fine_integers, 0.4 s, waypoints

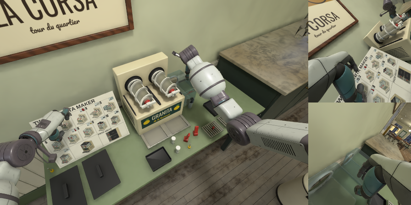R 782 -414 196, 5 3 -100, 22 -98 -2, 30, tips 21 33 153, 29 83 154, 6 83 154. L 729 370 281, 45 -9 -89, -69 61 -40, 28, tips 24 -24 133, 25 -92 135, 8 -54 92. Base. Camera 190 196 869, 58 -31 -75, -50 -87 -2
78235,-41409,19629,-30933,-3437,-838,2972,2115,3300,15288,2937,8287,15420,572,8335,15425,72860,36998,28079,-11846,24656,-3950,2841,2394,-2414,13283,2453,-9188,13478,841,-5402,9239,0,0,0

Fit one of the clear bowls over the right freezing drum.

80574,-42791,19318,-31431,-273,-67,2960,2184,3309,15266,2935,8289,15418,573,8370,15504,72913,37061,28129,-11841,24649,-3976,2868,2396,-2417,13276,2459,-9166,13446,842,-5445,9197,-1,-10,1
